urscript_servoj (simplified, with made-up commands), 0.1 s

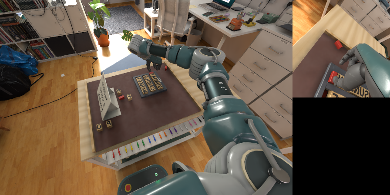R joints 81 34 -89 68 53 -105 123, 641 -284 59, 1 -1 -100, -1 -100 1, 20, tips 15 22 124, 15 71 125, 7 43 68, -10 40 59, -21 39 54. Torso joints 579. Base. Camera 122 -30 550, 54 -21 -81, -36 -93 0
servoj([1.4147, 0.5939, -1.5569, 1.1929, 0.9298, -1.8245, 2.1499])
rq_move(201)
set_thumb([0.015, 0.022, 0.124])
set_index([0.015, 0.071, 0.125])
set_middle([0.007, 0.043, 0.068])
set_ring([-0.010, 0.040, 0.059])
set_little([-0.021, 0.039, 0.054])
set_torso([0.579])
set_base([0.000, 0.000, 0.0000])

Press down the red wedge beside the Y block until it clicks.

servoj([1.4098, 0.6054, -1.5562, 1.1837, 0.9230, -1.8096, 2.1346])
rq_move(199)
set_thumb([0.015, 0.021, 0.124])
set_index([0.015, 0.072, 0.125])
set_middle([0.006, 0.043, 0.073])
set_ring([-0.010, 0.040, 0.062])
set_little([-0.022, 0.040, 0.056])
set_base([0.000, 0.000, 0.0001])
